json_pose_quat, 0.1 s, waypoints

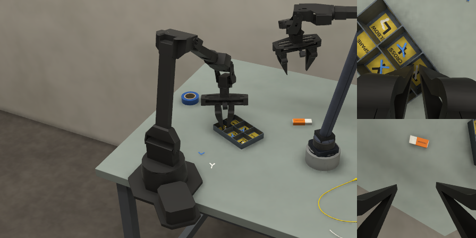R 288 -39 155, 6 -5 -100, 5 100 -5, 66. L 245 221 16, -23 7 -97, 35 94 -1, 8. Camera -1256 730 1120, 81 -19 -56, -27 -96 -5
{"right": {"position": [0.288, -0.039, 0.155], "rotation": [0.032, 0.024, 0.999, -0.025], "gripper": 0.066}, "left": {"position": [0.245, 0.221, 0.016], "rotation": [0.121, -0.176, -0.977, -0.016], "gripper": 0.008}}

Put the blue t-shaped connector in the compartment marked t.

{"right": {"rotation": [0.033, 0.025, 0.999, -0.025]}, "left": {"rotation": [0.118, -0.179, -0.977, -0.017]}}
